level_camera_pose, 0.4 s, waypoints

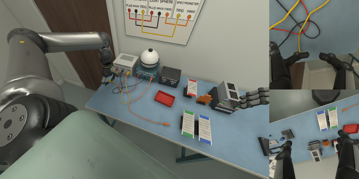R 459 306 151, 0 100 0, -84 0 55, 126, tips 0 -75 145, 23 74 147, 0 74 147, -23 74 147. L -187 550 510, -9 100 -2, -58 -7 -81, 25, tips 0 22 129, 23 -101 131, 0 -20 131, -23 -102 129. Base. Head 33 51. Camera 1476, 0 78 63, 100 0 0
R615577288500600500416500555126t500500500i500500500m500500500r500500500 L453638378491600498442493419025t500500500i500500500m500500500r500500500 B500500500 E500500

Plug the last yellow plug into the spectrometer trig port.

L439640378490599493462490408025i500498498
